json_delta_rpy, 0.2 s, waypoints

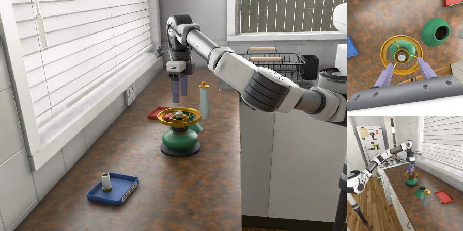R 732 -14 188, 4 -1 -100, -22 -97 0, 64. Base. Camera 573 1006 513, 16 -92 -36, -99 -16 -4

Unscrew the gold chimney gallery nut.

{"arm": {"position": {"x": 4.9, "y": 10.5, "z": -22.8}, "rotation": {"roll": 0.4, "pitch": 1.7, "yaw": 0.8}}, "base": {"forward": 0.0, "left": 0.1, "turn_left": 0.0}}
